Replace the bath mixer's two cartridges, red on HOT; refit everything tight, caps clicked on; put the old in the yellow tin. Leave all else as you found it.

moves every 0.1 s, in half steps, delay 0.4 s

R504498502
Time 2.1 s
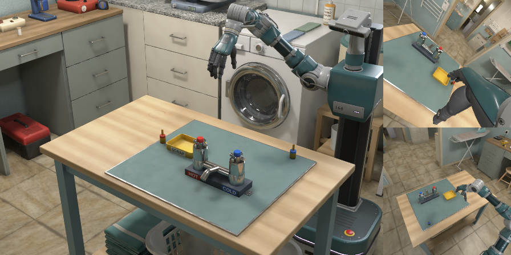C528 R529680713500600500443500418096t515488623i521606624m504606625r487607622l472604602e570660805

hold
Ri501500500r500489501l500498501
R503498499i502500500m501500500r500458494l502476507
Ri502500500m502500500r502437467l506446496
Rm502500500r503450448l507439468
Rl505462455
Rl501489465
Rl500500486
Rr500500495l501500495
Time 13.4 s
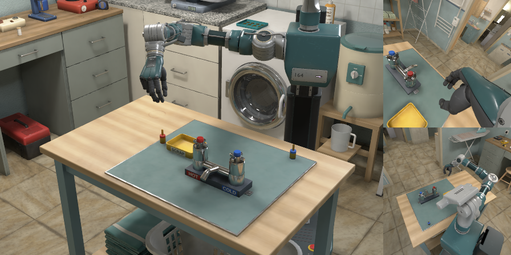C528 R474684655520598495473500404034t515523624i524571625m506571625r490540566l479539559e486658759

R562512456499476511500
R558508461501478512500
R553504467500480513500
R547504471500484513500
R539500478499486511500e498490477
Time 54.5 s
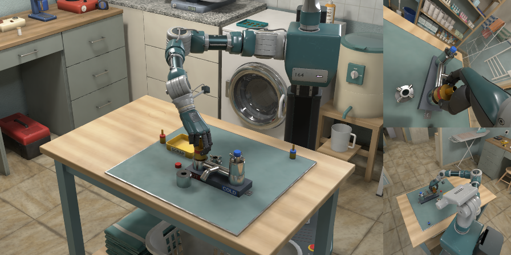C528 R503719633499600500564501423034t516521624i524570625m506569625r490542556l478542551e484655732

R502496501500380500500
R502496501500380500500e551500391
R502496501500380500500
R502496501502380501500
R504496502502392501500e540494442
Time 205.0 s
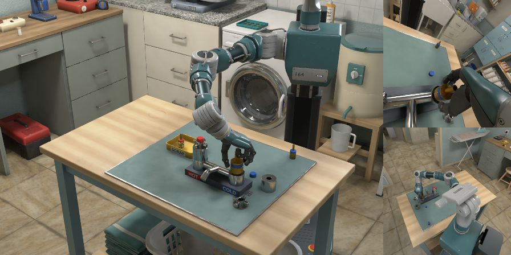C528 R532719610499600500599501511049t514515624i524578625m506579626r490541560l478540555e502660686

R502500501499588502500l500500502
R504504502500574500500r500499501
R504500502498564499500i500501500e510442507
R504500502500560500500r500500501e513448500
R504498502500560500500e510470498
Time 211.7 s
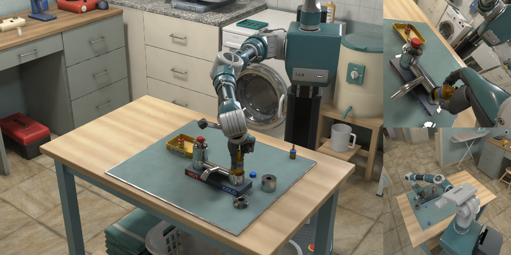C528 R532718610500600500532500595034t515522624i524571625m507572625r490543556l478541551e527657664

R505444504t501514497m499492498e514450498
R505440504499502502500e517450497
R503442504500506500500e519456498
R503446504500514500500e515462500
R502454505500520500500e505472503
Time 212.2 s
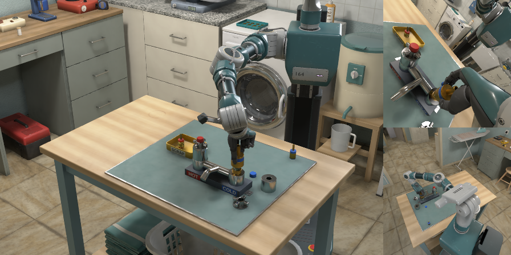C528 R532710610500600500532500595034t515522624i524571625m507572625r490543556l478541551e528650664

R504470511500522500500e489484508
R502490519500520500500e473496516
R502510529500524500500e453502525
R502524538500532500500e436510538
R504538548500538500500e422522550
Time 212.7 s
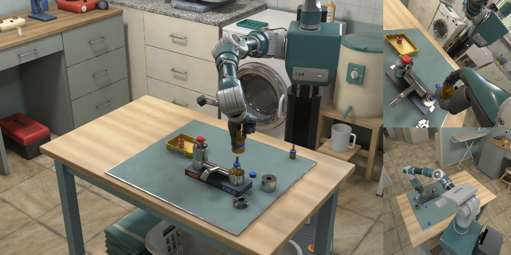C528 R533698611500600500543500590034t515522624i524571625m506572625r490543556l478541551e528640666

R503550554500540500500e419532555
R504556557500540500500e426530560
R505556560501540498500e432532561
R506556558501538498500e438538562
R505556555500538500500
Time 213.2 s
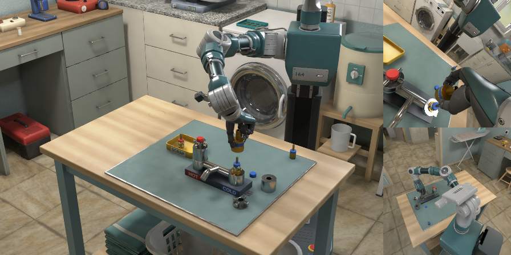C528 R533706620500600500566501575034t515522624i524571625m506572625r490543556l478541551e512642677

R503556550500538500500
R502554543500538500500
R502558529500536500500
R503560517500532500500e485520524
R503552508500524500500
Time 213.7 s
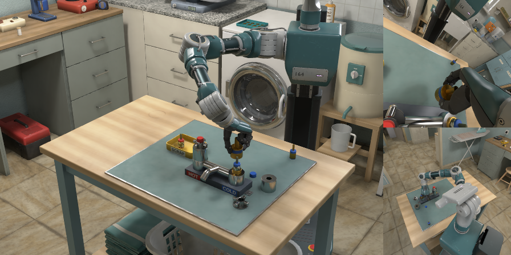C528 R534720634500600500587501549034t515522624i524571625m506572625r490543556l478541551e497649694

R503538504500514500500
R501528503500506500500
R502522501t501510498i500495499m500495498
R502512501t500503500i500498500m500498500
R502504501t500499500i500501500m500501500
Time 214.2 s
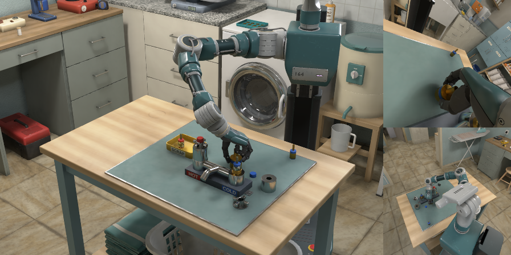C528 R534733638500600500596500528034t515522624i524571625m506572625r490543556l478541551e493653699

Rt500499500i500501500m500501500
R502502501t500499500i500502500m500502500
Rt500498500i500503500m500502500
R504500502t500494500i500506500m500506500r500499501l500499501
Rt500495500m500504500r500497503l501498503
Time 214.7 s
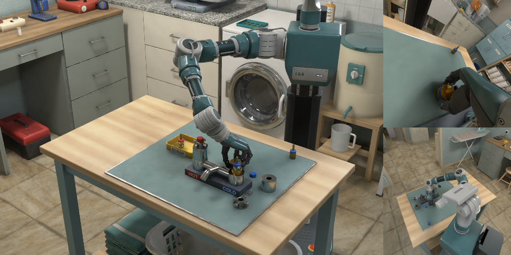C528 R534737638500600500596500527038t515520624i524572625m506573625r490543556l478541551e493656699

R503492504r500498506l501498505
R502480501
R502464501r500500503
R502442501r500500502l500500502
R503428504500504500500t500506500i500495500m500495500r500500504l500500504e495470515
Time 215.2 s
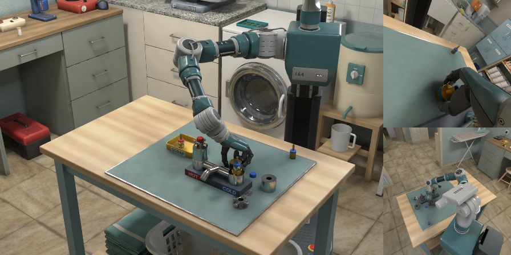C528 R534737638500600500596500527048t515515624i524578625m506579625r490540559l479539554e493656699

R504428502500510500500e494466522
R504436502500518500500i500495500m500495500
R502444496500526500500t500501500i500499500m500499500
R502448490500532500500t501505499i499497499m500497499r500500499l500500499
R501458478500536500500t500500499i500499500m500499500r500500501l501500500
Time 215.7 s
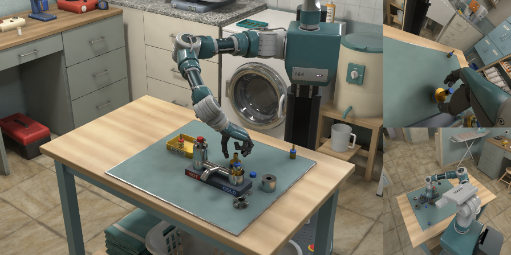C528 R534724638500600500597500524041t515519625i524574625m506575625r490540565l479539559e492650703

R502464468500538500500t500504500i500498500m500498500r500500499l500500499
R502468459500540500500t500499500i500500501r500500501l501500500
R501470454500540500500t500502500i500499500r500500499
R502472453500540500500t500499500i500501500r500500501
R501472450500540500500i500500499
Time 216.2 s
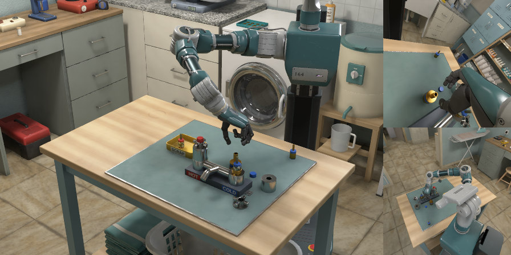C528 R534712634500600500600500497035t515522624i524571625m506572625r490540566l479539559e491647708

R502472448500540500500i500501500
R501472450500540500500
R503478455500540500500
R503484461499538502500i500499500
R501492470499534502500
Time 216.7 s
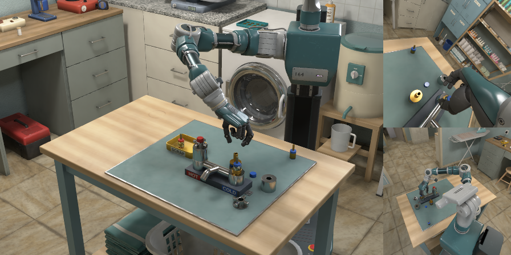C528 R533705621500600500593500463034t515522624i524571625m506571625r490540566l479539559e492644705

R502502477500528500500
R502516486500526500500
R503528493500526500500
R503542499499526502500
R502554501499522502500e493522501
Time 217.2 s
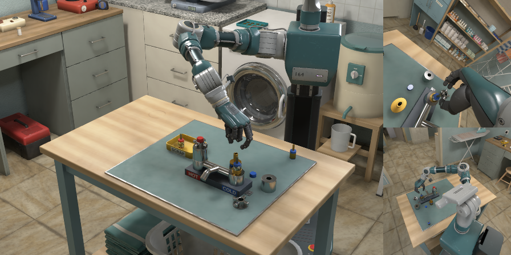C528 R533702611500600500577500436034t515522624i524571625m506571625r490540566l479539559e494640703

R502564501e494532493
R502562501500504500500e496530494
R502550501t500504500i500498500m500498500r500500499l500500499
R504532502t500500501i500499500m500499500l499500500
Rt500501500i500499500
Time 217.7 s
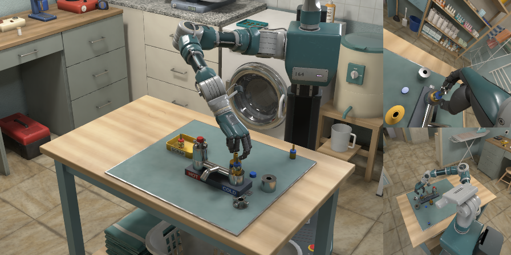C528 R533713610500600500564500423034t515522624i524571625m506571625r490540566l479539559e493643703

R503502504t500505499i500497499m500497499r500500499l500500499
Rt500502500i500499500m500499500r500500501l501500500
Rt500505499i500498500m500498500r500500499l501500499
Rt500501501i500498501m500498501r500500501l500500501
Rt500503500i500496500m500496500
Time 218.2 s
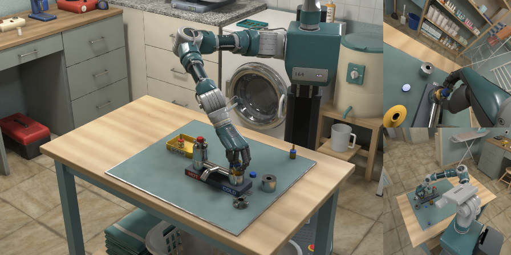C528 R533721610500600500564500423031t515524624i524570625m506570625r490540565l478539559e493646701

Rt500503500i500495500m500495500l500500501
Rt500504500i500494500m500495500
Rt500504500i500495500m500495500
Rt500499500m501500500
Rt500504499i499499499m500499499r500500499
Rt501509497i499497498m500497498r500500497l500500498
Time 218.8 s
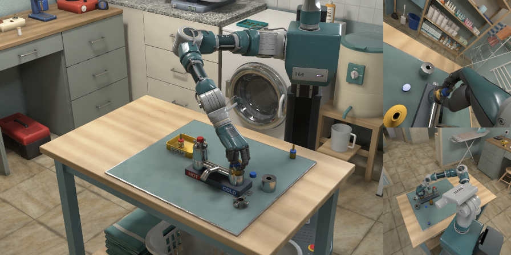C528 R533721610500600500564500423020t515529624i524565625m506565625r490540566l479539560e493646702

Rt501511497m500496498l501500497
Ri499495499m500495498r500500497
Rr500500497l501501497
Rr500500497
Rr500500497l500500498
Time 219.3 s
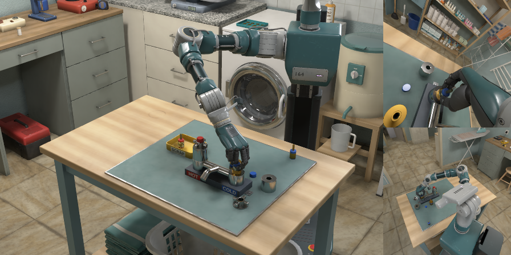C528 R533721610500600500564500423017t515530624i524562625m506563625r490540565l479539559e493646702

Rr500500497l500500498
hold
Rr500501498l500501498
R502500501
hold
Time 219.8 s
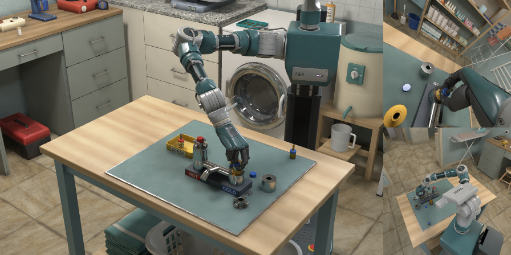C528 R533721610500600500564500423016t515531624i523562625m506562625r490540560l479540555e493646702

R503498499r499501499l500501499
hold
hold
Rr500501499l500501499
hold
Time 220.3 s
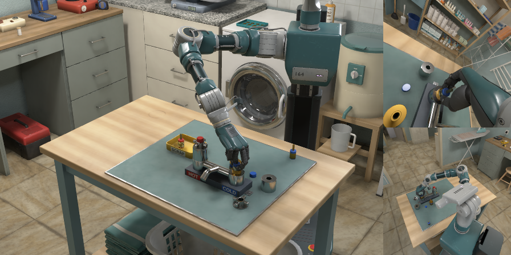C528 R533721610500600500564500423016t515531624i523562625m506562625r490541558l479541552e493646701

R502488501
R502476501
R503454504498506499500
R502438505500514500500
R495438515500520500500
R486454529500522500500
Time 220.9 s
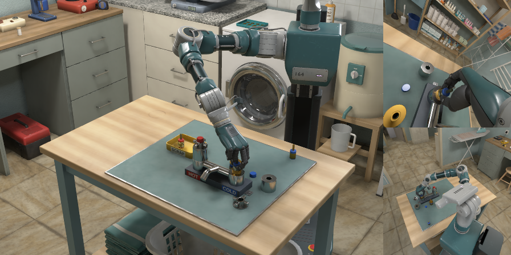C528 R533719610500600500564500423016t516531624i523562625m506562625r490542556l478542551e493646702

R468476554500526500500e471512566
R454492576500530500500e462536591
R444502593502536501500e461548612
R441506598500536500500
R443506599502536501500
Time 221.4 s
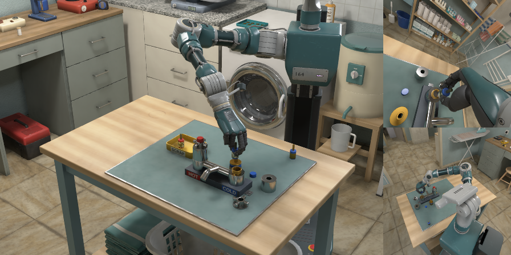C528 R530707615500600500551500414016t516531624i523562626m506562625r490542556l478542551e491641711

R440508600502534501500
R441506598502536501500
R440508600502536501500
R440508600502536501500
R441508598502534501500
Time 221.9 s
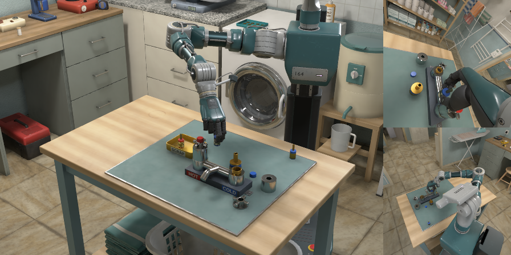C528 R515708639500600500522500403016t516531624i523562626m506562625r490542556l478542551e484653741

R448512588502532501500e536572598
R457520573502530501500e535558576
R471538553500528500500t499510497i500495498r500501499e531540556
R479556535502528501500e522522539
R492574518502528501500e510504520
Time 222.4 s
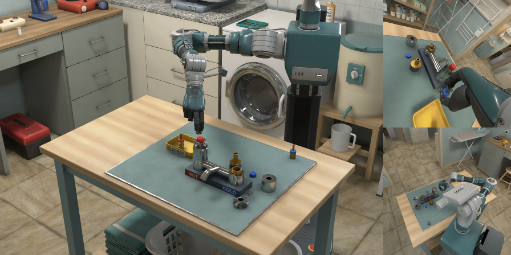C528 R501710661500600499495499400016t516531624i523562626m506562625r490542556l478542551e488666764

R497586505502528501500e496478503
R502580501500518500500e491464491
R503564499499508502500e489466486
R503540499e492480488
R503528499t501510497i499496499e493486490
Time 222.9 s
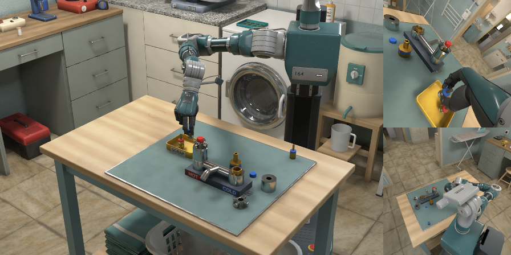C528 R495725671500600500468500405016t515531624i524561625m506562625r490543556l478542551e494674777

R502514501500500500500
hold
hold
R502502501t501508498i499497499m499496499
R502500501t501503500i500499500m500498500
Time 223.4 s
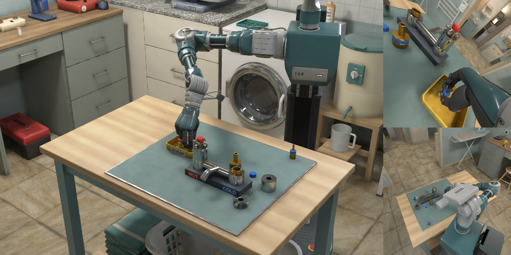C528 R495736671500600500465499406016t515531624i524561625m506562625r490543555l478542551e492668774

Rt500499500i500501500m501500500
R502498501t500499500i500501500m501501500
R504486502t500499500i500502500m500502500
R504470502t500501500i500499500m499500500
R504448502t500499500i500501500m500501500
R502432501500498500500t500494500i500507500m500506500r500499502l500499501
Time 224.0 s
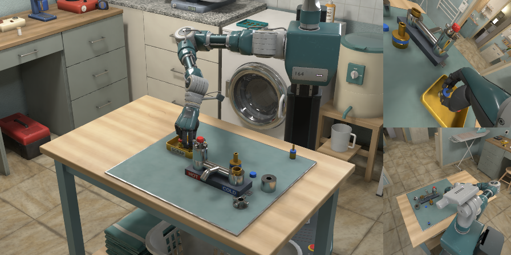C528 R495736671500600500465500406019t515529624i524562625m507563625r490543555l478542551e492668774

R504426500500490500500i500508500m500507500r500498506l501498505
R509430500500480500500r500499504l500499503
R523446498500474500500t500498500i500503500r500497504l501498505e503506504
R542462495500472500500m500501500r500499505l500500503e499506497
R569478490500468500500e493498490
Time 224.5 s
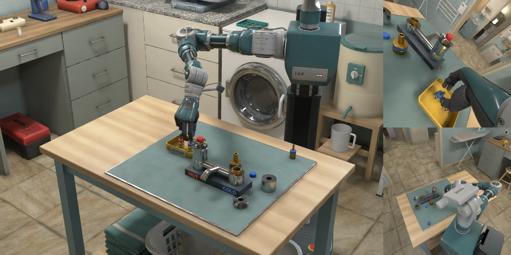C528 R495725671500600500465500406026t515526624i524567625m507567625r490542557l478542551e493669776

R590488487500464500500r500501503l500500502e489492482
R606494485500462500500r500500502e485490471
R611496485500462500500r500500501
R611498485500460500500l500500501
R611498485500460500500
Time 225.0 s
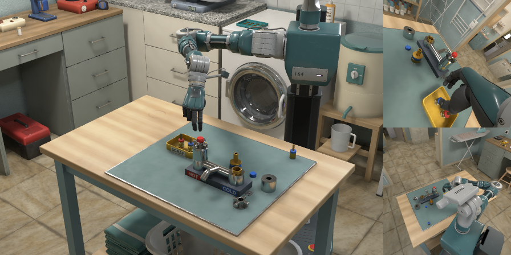C528 R507715669500600500492500400034t515523624i524571625m506571625r490540565l478540558e492668774

R611498485501460498500l501499501
R611498485501462498500
R611498485500462500500
R612496488498460499500
R612496486498460499500
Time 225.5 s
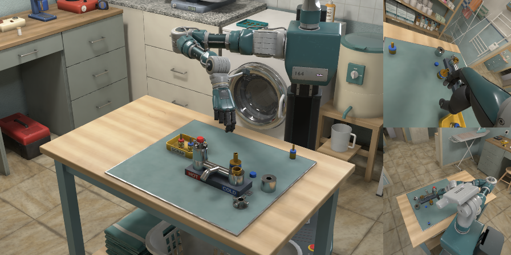C528 R534714665499600500526500403034t515523624i524571625m506571625r490540566l478540559e487663760

R610496487500460500500e501464388
R611498485500462500500e513460378
R610496487500462500500e524464377
R606500490501462498500e529474386
R595502489499464497500
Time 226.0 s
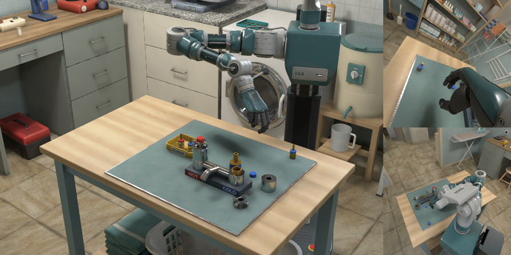C528 R561714662499600500557500418034t515523624i524571625m506571625r490540566l479539560e484655733

R572508492498470499500
R551516495498476499500
R529532498500478500500
R515548500500480500500
R506546501500484500500
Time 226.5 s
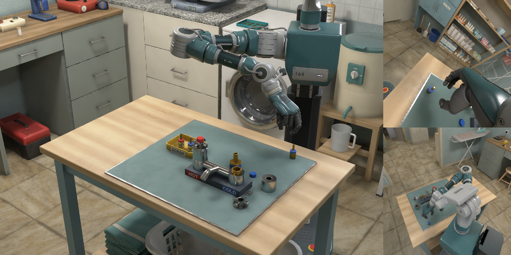C528 R583714658500600500578500437034t515523624i524571625m506571625r490540566l479539560e490648709

R502538501500490500500
R502520501
hold
hold
hold
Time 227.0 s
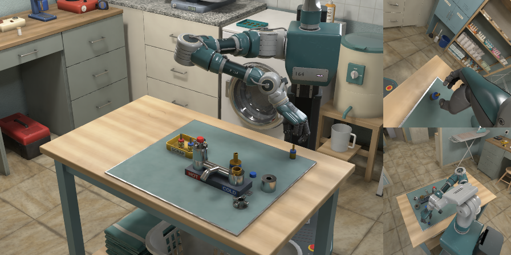C528 R588723658500600500587500451034t515523624i524571625m506571625r490540566l479539560e494652699

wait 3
R503512504
R505526504e499512497
R504546506e501522494
R503556504t500502500i499498500m500498500e504530491
R501552503t501504500
R502538501t500502500m500498500
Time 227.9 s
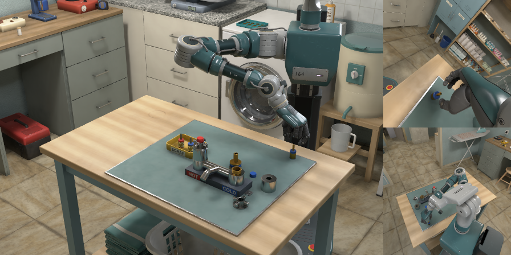C528 R588726658500600500588500452034t515523624i524571625m506571625r490540566l479539560e494655698

R502518501t500503500i500499500m500498500
Rt500499500m500499500
hold
Rt500502500i500498500m500497500
Rt500504500i500496500m500495500
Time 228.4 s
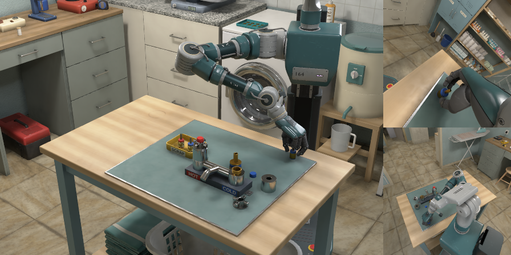C528 R588737658500600500588500452029t515526624i523569625m506569625r490540566l479539560e495661696

Ri500496500m500495500
Rt500504500i500495500m500495500
Rt500504500i500495500m500495500
Rt500501500i500495500m500495500
Rt500502499i500499499m500499499
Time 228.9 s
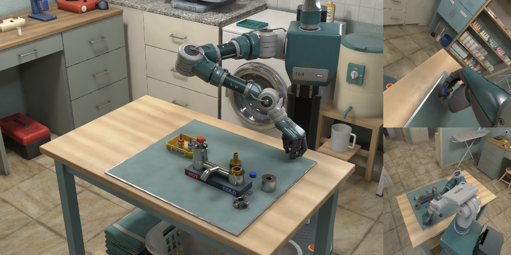C528 R588737658500600500588500452021t515528624i523566625m506564625r490540566l479539560e495661696

Rt501507498i500498499m500498498r500500499l500500499
Rt501512497i499498499m500497498r500500497l500500497
Ri499497499l501500497
Ri499495499m500495499r500500497
Rt500509498m500495498r500500497l501501497
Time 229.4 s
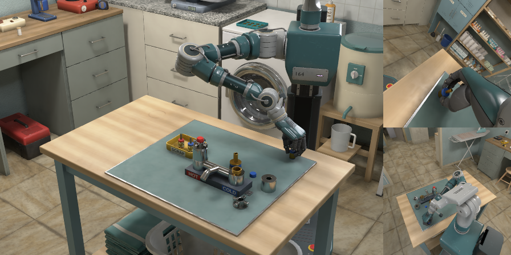C528 R588737658500600500588500452018t515529624i524562625m506561625r490540566l479539560e495661696

hold
Rr500500497l500500498
R504492502t501510497r500500497l500500498
R504480502
R503460499500498500500
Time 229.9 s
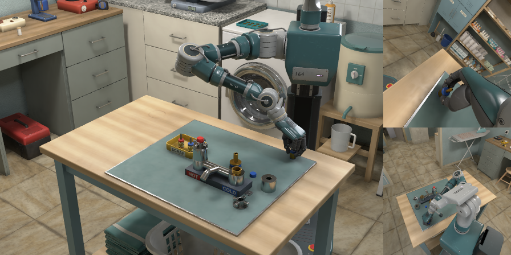C528 R588737658500600500588500452016t515531624i524563625m507561625r490540561l479539555e495661696

R499442497498494499500r499501498l500501499
R484436486500490500500
R461440466500488500500
R439450445500488500500r500502499l500501499
R425458434501486498500
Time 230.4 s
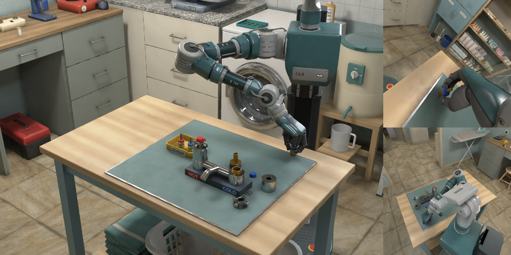C528 R588732658500600500588500453016t515531624i524563626m507561625r491540558l479540553e495658697

R418464429501486498500
R417466426500486500500e495504511
R417466426500486500500
R419464427500484500500
R417466426500484500500
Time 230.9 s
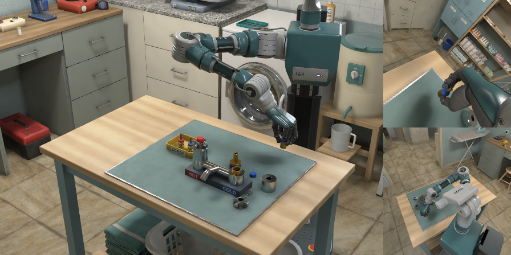C528 R573719645500600500593500463016t515531624i524563626m507561625r490542556l478542551e491652705

R417466426499486502500e514502471
R417466426497486501500e518496466
R419466427497486501500
R428474436499488502500
R440488448499488502500
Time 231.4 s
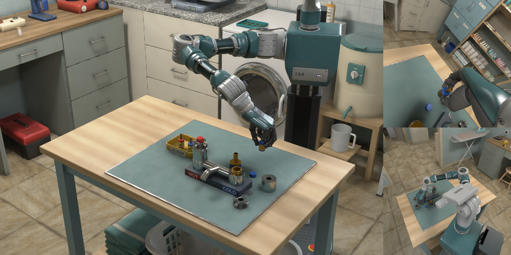C528 R553711628501600500596499474016t515531624i524563626m507561625r490542556l478542551e492653703

R460510464500490500500
R478534481500492500500
R493546492499494502500e510518483
R500544500
R502528501499498502500
